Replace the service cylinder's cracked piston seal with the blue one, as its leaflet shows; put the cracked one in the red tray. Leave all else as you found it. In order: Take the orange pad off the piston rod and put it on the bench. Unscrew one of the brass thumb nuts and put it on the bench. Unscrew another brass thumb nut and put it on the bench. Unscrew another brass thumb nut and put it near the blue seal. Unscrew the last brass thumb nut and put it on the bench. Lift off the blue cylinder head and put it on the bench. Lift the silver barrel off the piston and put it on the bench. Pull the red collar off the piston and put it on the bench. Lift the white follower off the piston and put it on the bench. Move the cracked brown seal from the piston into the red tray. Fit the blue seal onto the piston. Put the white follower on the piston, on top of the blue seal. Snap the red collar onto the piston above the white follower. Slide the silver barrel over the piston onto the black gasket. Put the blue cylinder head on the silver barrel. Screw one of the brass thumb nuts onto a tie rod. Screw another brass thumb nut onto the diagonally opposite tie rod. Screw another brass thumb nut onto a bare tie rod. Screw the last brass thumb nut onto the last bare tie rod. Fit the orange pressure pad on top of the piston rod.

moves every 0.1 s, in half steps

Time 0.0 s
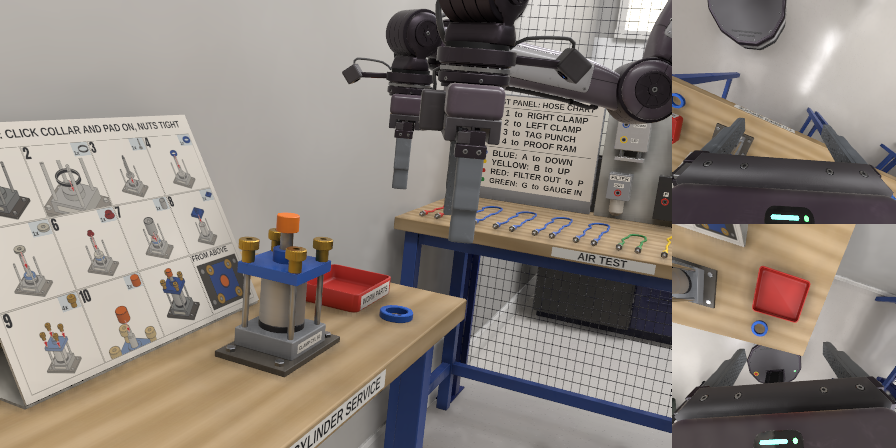C512 R525537522500600500511500599110e613497524 L528531415500600500489500401110e577432367

R502498502 L504498502
L510494503500518500500
L520486502500548500500
L530480501500572500500
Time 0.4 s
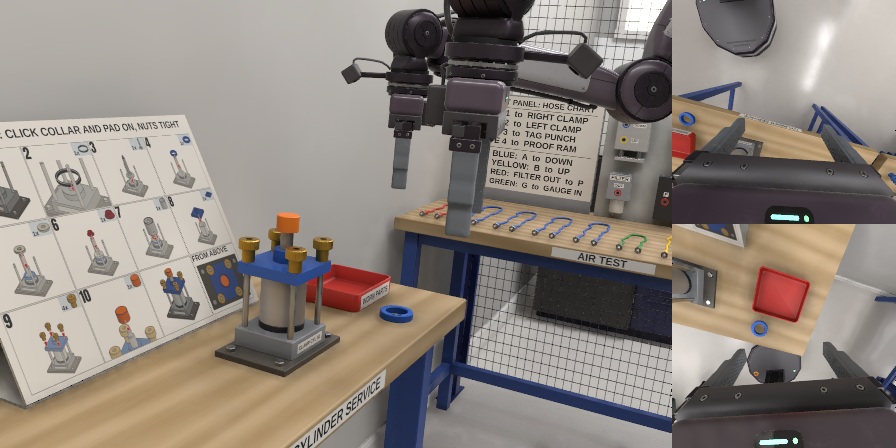C512 R525537522500600500511500599110e613497524 L530529415500600500465500406110e577432366

L536476501500586500500
L538476503500592500500e511480489
L538476503500594502500e511478491
L538476503500596502500
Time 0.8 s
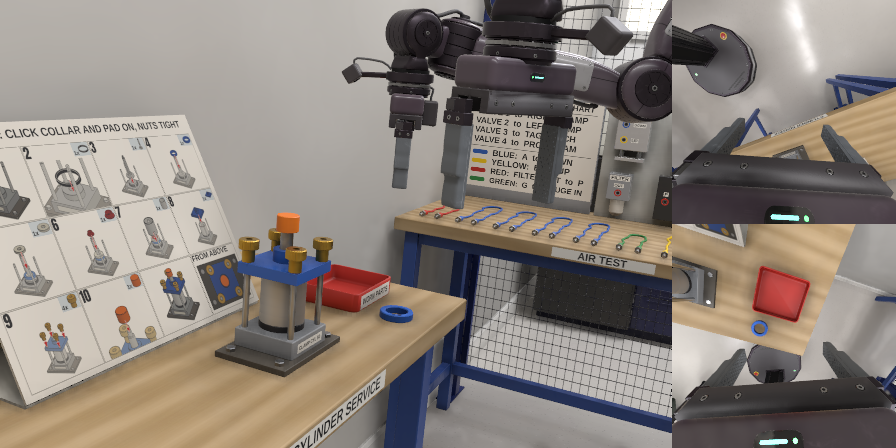C512 R525537522500600500511500599110e613496525 L538524415499600500412500452110e581427363

L538476503498596500500
L538478501498594500500
L536476503500594500500
L534478501500588498500e511484493
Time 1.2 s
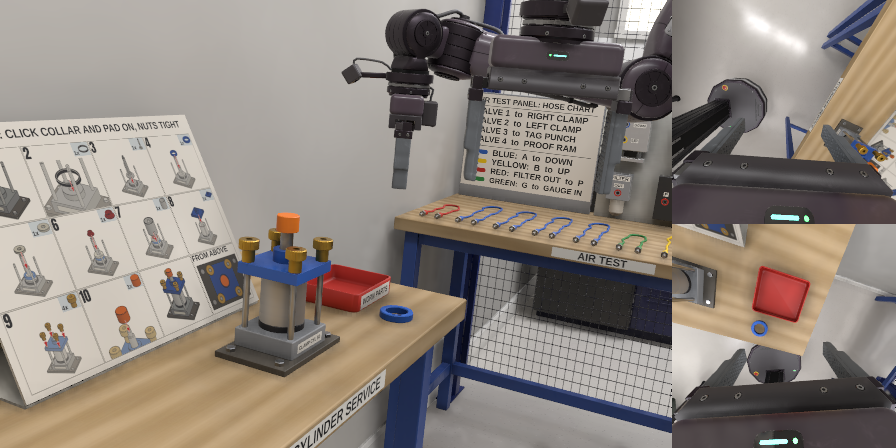C512 R525537522500600500511500599110e613496525 L546519415500600500403500523110e586425359

L532480503500576500500
L524484504500558500500
L516488503498540500500
L510494501498522500500
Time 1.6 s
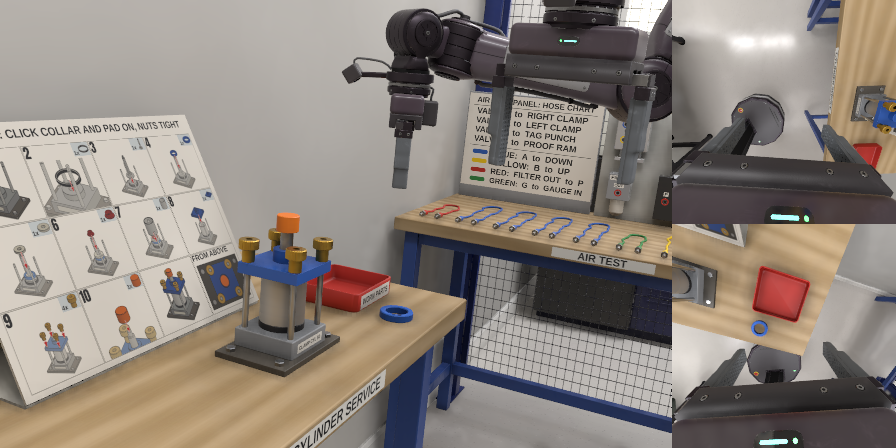C512 R525537522500600500511500599110e613496525 L550516416500600500419500559110e588423358

L506498501500508500500
hold
L504498502
hold
hold
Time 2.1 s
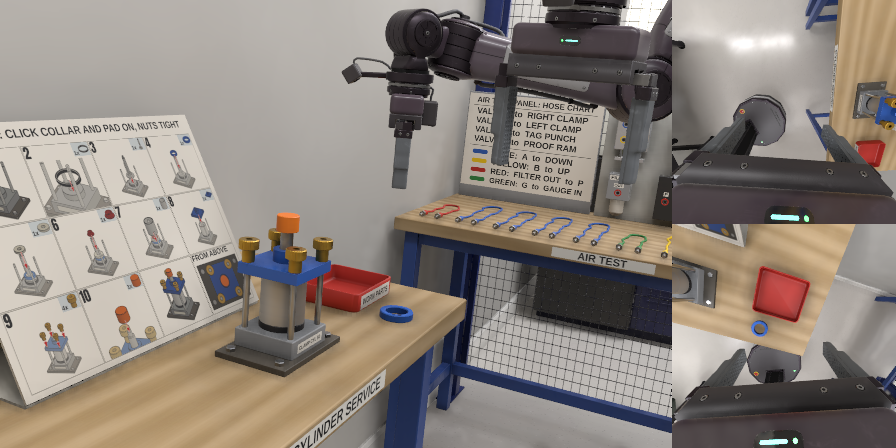C512 R525537522500600500511500599110e613496525 L550516415500600500420500560110e588423357

R500496500500498502500
R492490497502496504500
R485482493505494509500
R477476488507490511500
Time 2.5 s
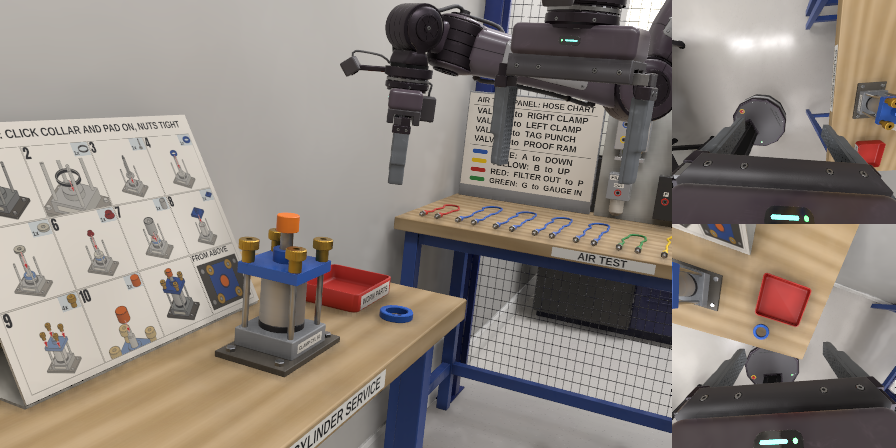C512 R522535520496600503508498600110e612496525 L550516416500600500420500560110e588423357

R471470485509488513500
R470466481511486515500
R466462475511484517500
R462458471512480519500
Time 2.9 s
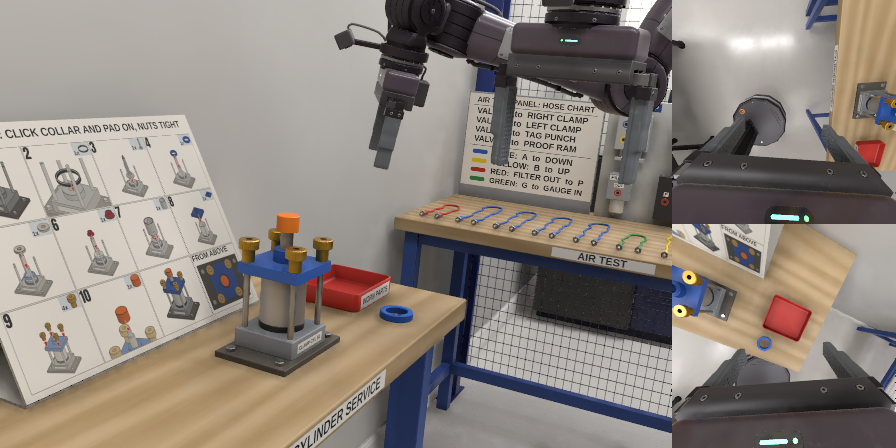C512 R515528516485599509499491600110e609494528 L550516415500600500420500560110e588423357

R463458465514478521500
R465458461516476524500e479488530
R470458457518472524500e479488532
R474462454520470524500e475482530
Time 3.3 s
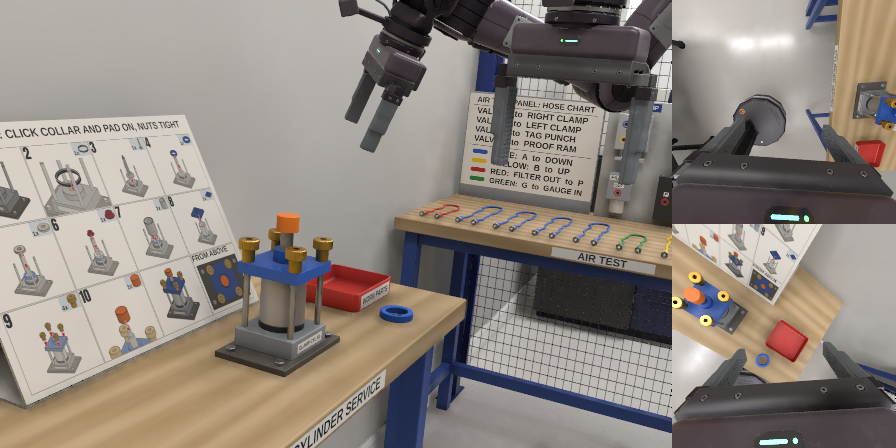C512 R506518506464592518480474595110e604492534 L550516415500600500420500560110e588423357

R478466450520470524500e473478530
R485474448520468522500e473478530
R491484449522466520500e475476532
R496492451524464520500e475474534
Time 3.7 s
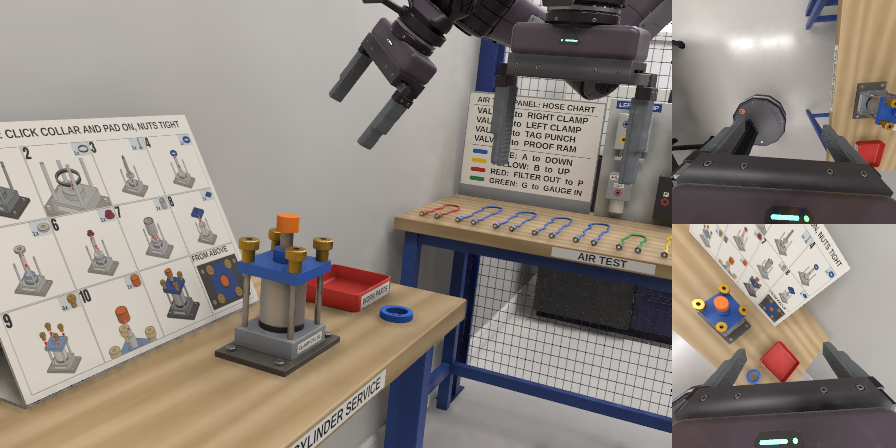C512 R503514495447582521466457583110e599487542 L550516415500600500420500560110e588423357

R502500452522464520500
R505506448518462522500
R504508438512460521500
R505508424502458520500e464454523
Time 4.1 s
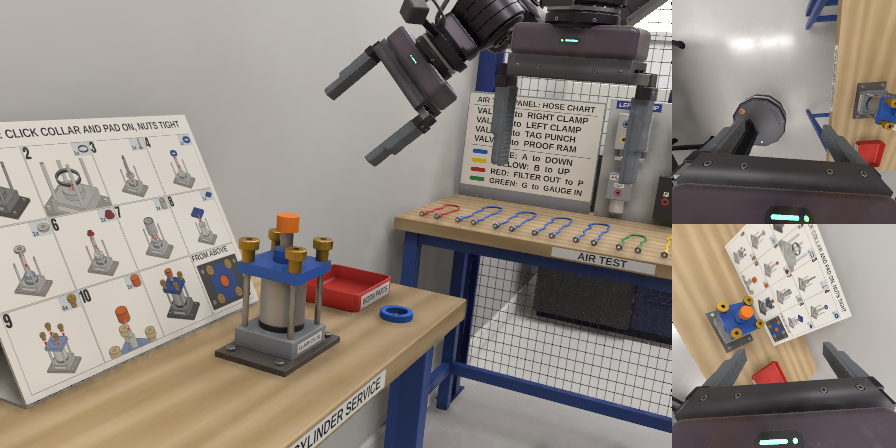C512 R503515483429569515453439563110e593480549 L550516416500600500420500560110e588423357

R510508409490454517500e456442518
R521514401479454508500e455436514
R534524411474456496500e455430508
R546532434476462480500e459428504
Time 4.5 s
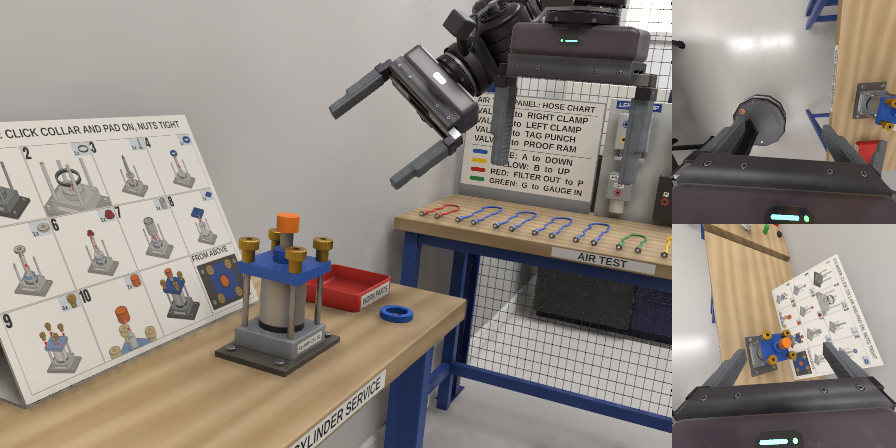C512 R507520460427565477435444551110e583466553 L550516415500600500420500560110e588423357

R555540465481472468500e464430501
R561546495488482459500e468430499
R560548525496492453500e472430496
R558542551502502452500e478432496
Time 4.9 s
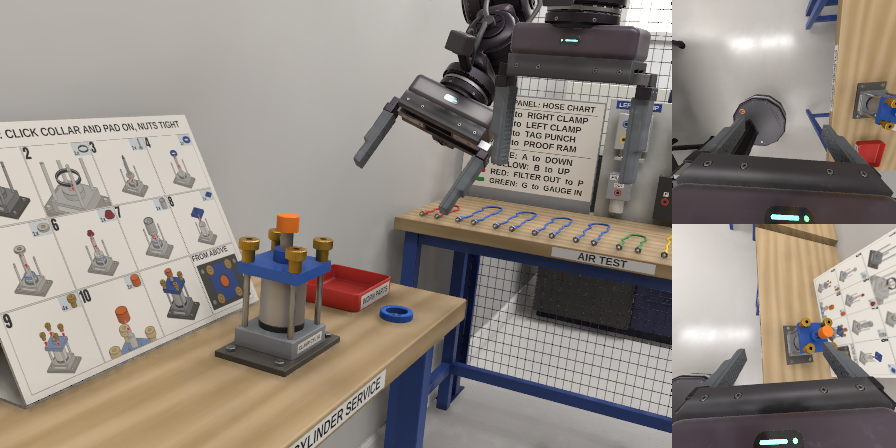C512 R520531462452581466416471546110e577450554 L550516416500600500420500560110e588423357

R554536571508512453500e482436494
R547528584512518453500e485440491
R542518590516524457500e489440493
R538508592518528461500e493446493
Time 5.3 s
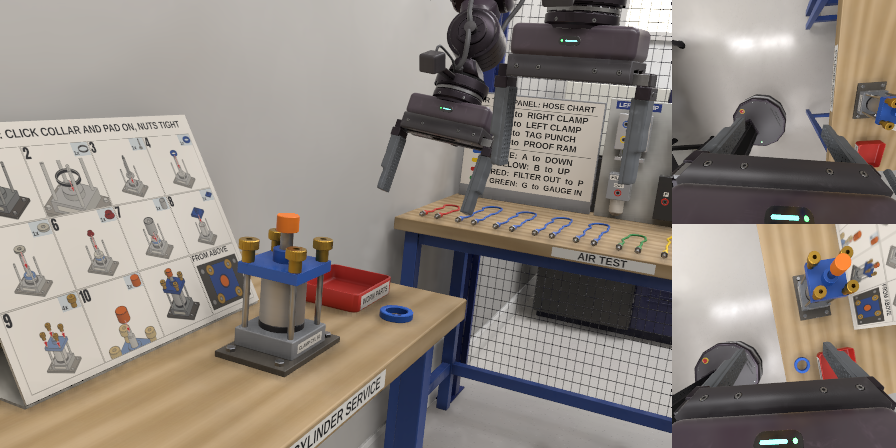C512 R529537480478595480419493558110e574436554 L550516416500600500420500560110e588423357

R532498587517528467500e495454493
R527492581519528472500e497462490
R526490573516526477500e497468492
R521486558514524483500e499470494
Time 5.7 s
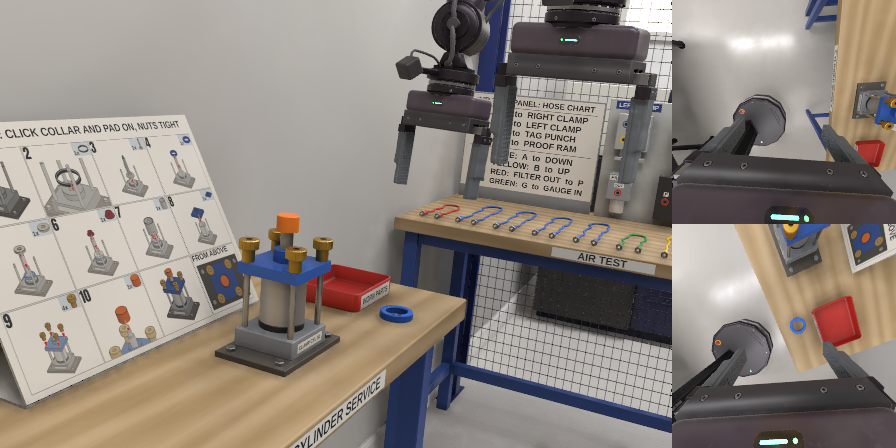C512 R535535497494600494431500573110e573427554 L550516415500600500420500560110e588423357

R516488546511520487500e499480494
R511490531509512491500e499488494
R508494519505506494500e499494494
hold
